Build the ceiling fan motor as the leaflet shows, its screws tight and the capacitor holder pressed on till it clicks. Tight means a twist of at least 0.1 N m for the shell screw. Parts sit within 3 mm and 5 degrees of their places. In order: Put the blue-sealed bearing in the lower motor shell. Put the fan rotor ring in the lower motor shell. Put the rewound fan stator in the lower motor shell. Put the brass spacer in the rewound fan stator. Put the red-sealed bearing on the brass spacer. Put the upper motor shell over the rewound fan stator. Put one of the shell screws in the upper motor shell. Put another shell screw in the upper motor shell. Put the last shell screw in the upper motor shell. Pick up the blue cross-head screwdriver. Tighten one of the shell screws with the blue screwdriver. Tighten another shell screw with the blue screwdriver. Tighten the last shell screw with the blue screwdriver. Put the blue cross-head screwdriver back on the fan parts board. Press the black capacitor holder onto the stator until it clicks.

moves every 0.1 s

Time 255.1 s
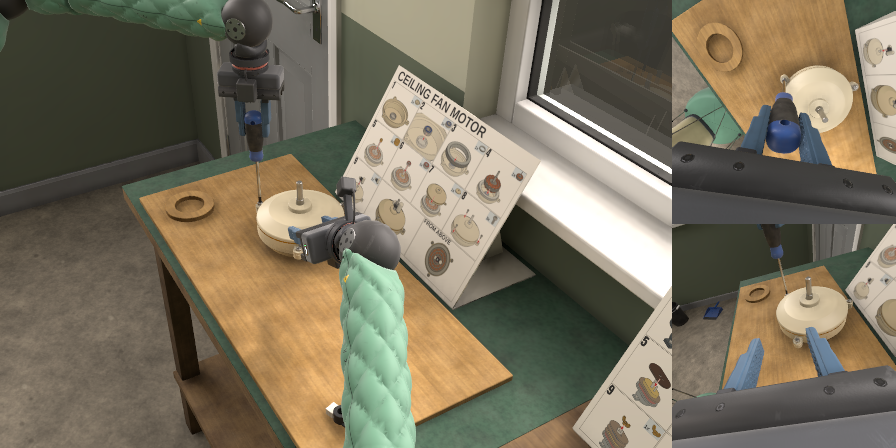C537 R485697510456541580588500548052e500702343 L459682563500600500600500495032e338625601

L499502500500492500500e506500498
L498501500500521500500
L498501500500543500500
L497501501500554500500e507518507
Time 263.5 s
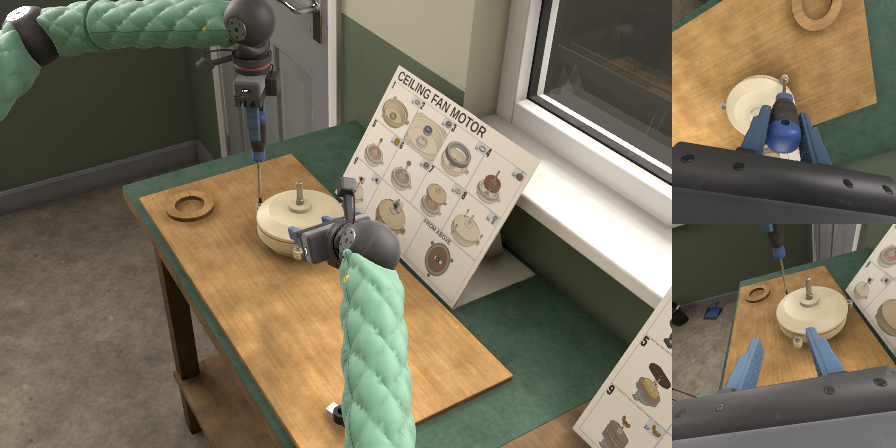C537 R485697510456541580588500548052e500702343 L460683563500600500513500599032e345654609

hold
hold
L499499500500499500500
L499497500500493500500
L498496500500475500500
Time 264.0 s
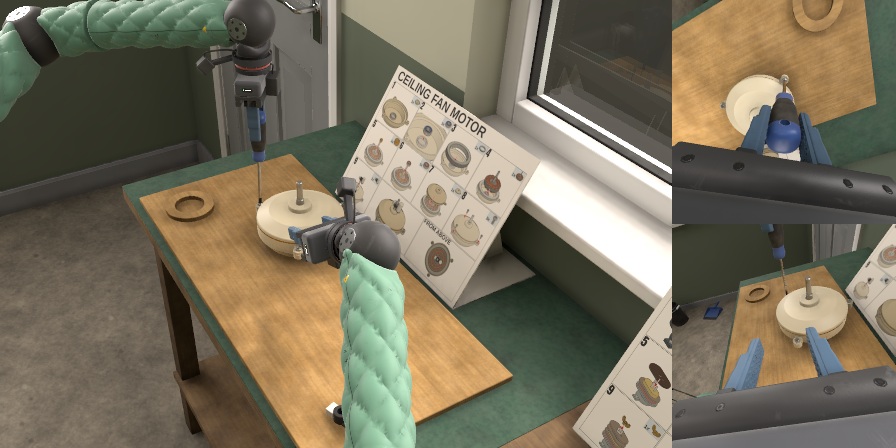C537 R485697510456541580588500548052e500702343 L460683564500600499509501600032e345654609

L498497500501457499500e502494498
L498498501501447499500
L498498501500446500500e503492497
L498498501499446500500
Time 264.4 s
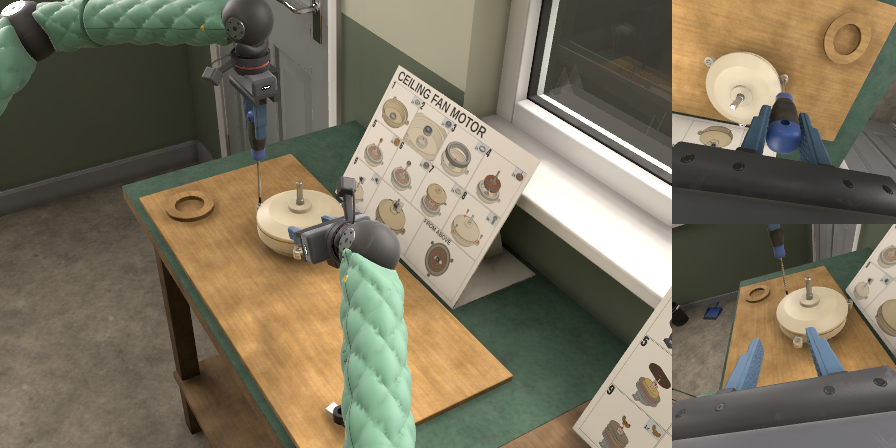C537 R485697510456541580588500548052e500702343 L460683564500600500450500587032e343650609

L498498501500445500500e502492497
L498498500500446500500
L497498499500446500500e502492497
L497498499500446500500
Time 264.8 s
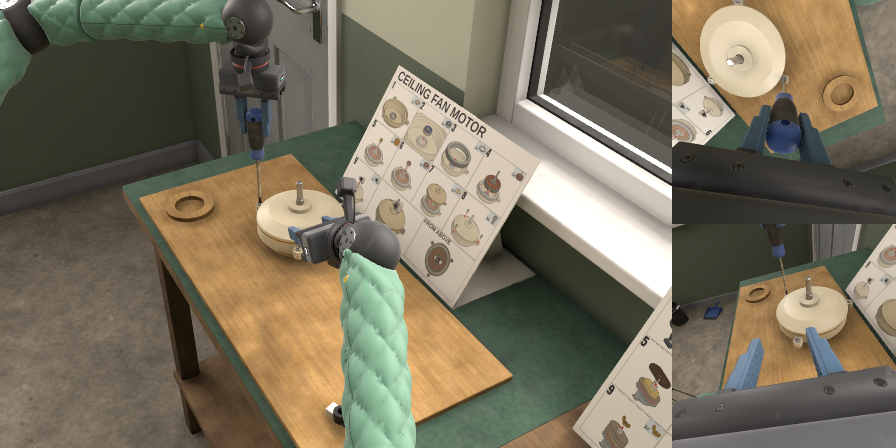C537 R485697510456541580588500548052e500702343 L459683565500600500401500514032e342646608

L497498499500445500500
L498498499500445500500e503492497
L498498499500445500500
L498498498501446500500e503490496
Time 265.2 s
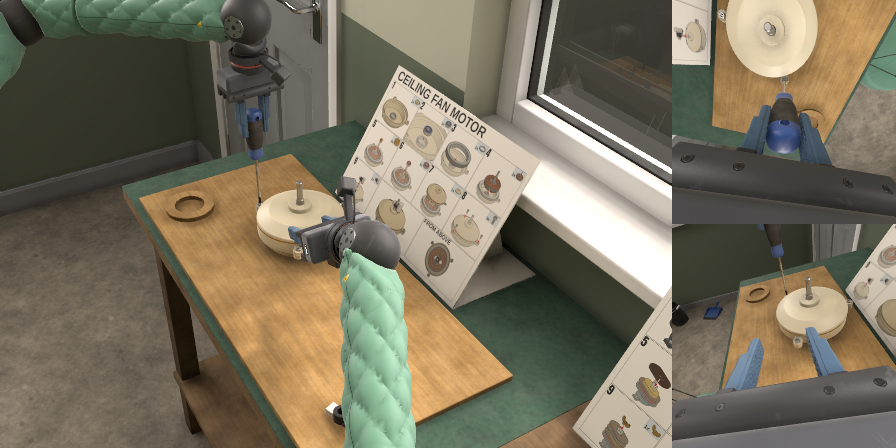C537 R485697510456541580588500548052e500702343 L459683564500600500422500438032e340642607

L498499498501445500500
L498498498500446500500e503490495
L499498498500446499500
L499498498500445500500
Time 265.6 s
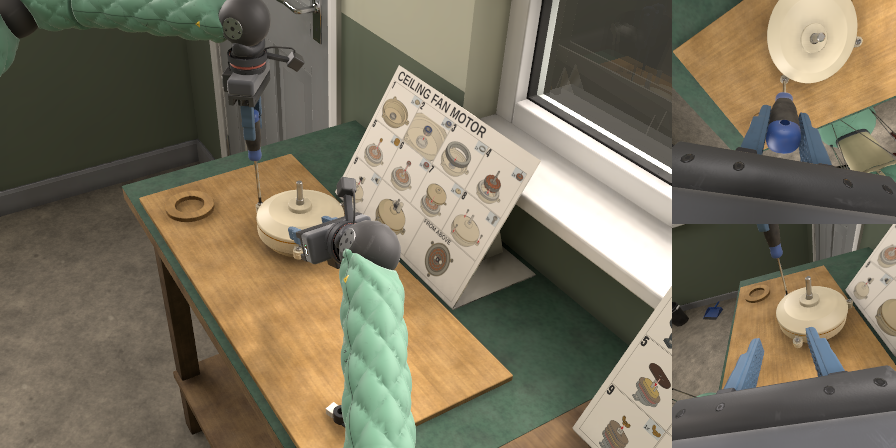C537 R485697510456541580588500548052e500702343 L458683564500600500491500400032e339637606

L499498497500445500500e506488494
L500499498500446500500
L500498498501446500500
L500499498500445500500e506488493
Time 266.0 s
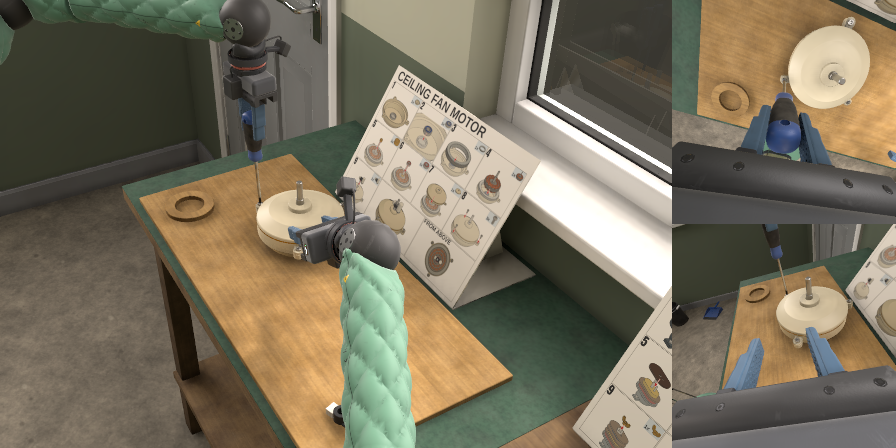C537 R485697510456541580588500548052e500702343 L458683563500600500558500419032e338632604

L501498498500445500500
L501498499501446500500
L501499499501449500500e507488492
L500500499500468500500
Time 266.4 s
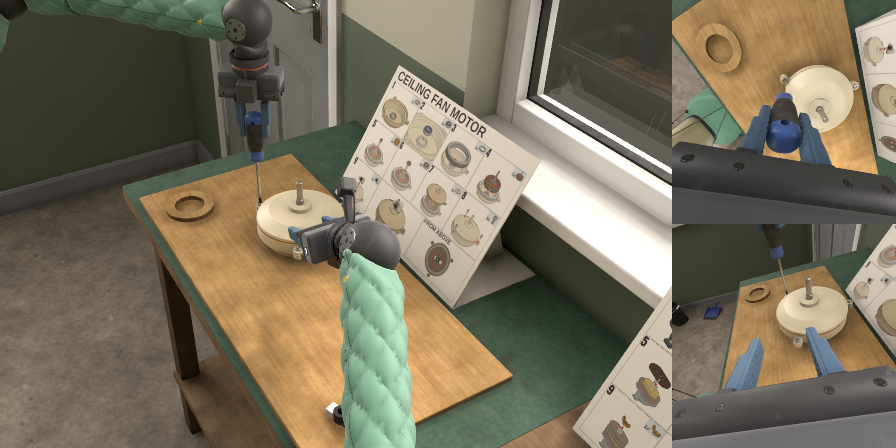C537 R485697510456541580588500548052e500702343 L459683563500600500600500494032e338625601

L499502500501492500500
L498502500500521500500
L498501500500543500500e507515506
L497501501500553500500
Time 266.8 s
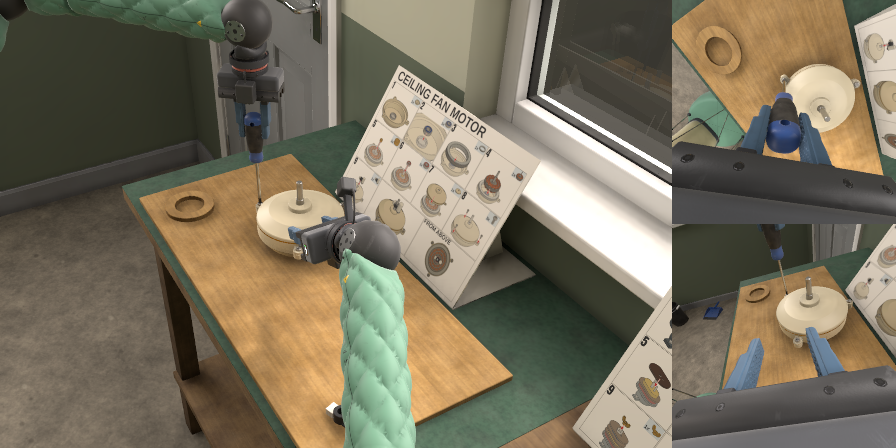C537 R485697510456541580588500548052e500702343 L459683562500600500596500473032e338627601

L497501501500555500500
L497501501500557500500e507517506
L498501501500556500500
L498501501500555500500
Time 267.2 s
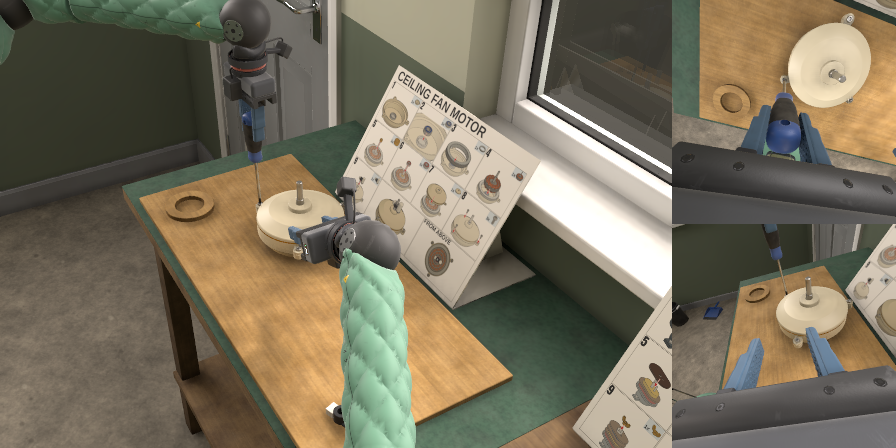C537 R485697510456541580588500548052e500702343 L458683563500600500555500416032e339633604

L499501502500555500500e507516505
L499501502500556500500
L499501502500557500500e507515504
L499501502500557499500
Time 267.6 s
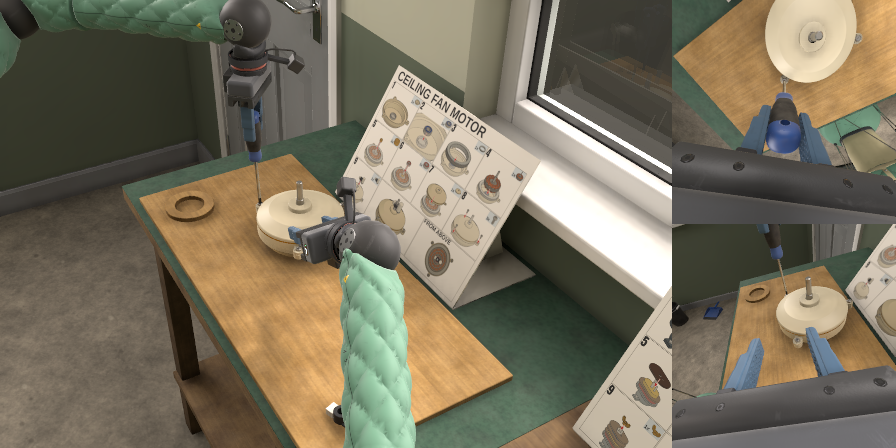C537 R485697510456541580588500548052e500702343 L458683564500600500468500405032e339638606

L500501502500556499500e508515503
L500501501500556500500
L501501500500555500500e510513502
L501501500500556500500
